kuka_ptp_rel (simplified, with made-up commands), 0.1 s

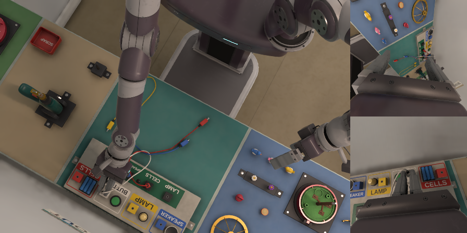R joints -16 63 70 1 94 -11 97, 656 -59 87, 72 0 -69, 0 -100 0, 12. L joints 53 31 9 129 74 37 118, 340 346 259, 45 -36 -82, 73 -38 57, 94. Torso joints 826. Base. Camera 606 147 1385, -19 -10 -98, -48 87 1

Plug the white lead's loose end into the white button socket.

R: PTP_REL {A1 0.01, A2 0.24, A3 -0.12, A4 -0.10, A5 -0.13, A6 0.01, A7 0.12}
R: GRIP(0.0)
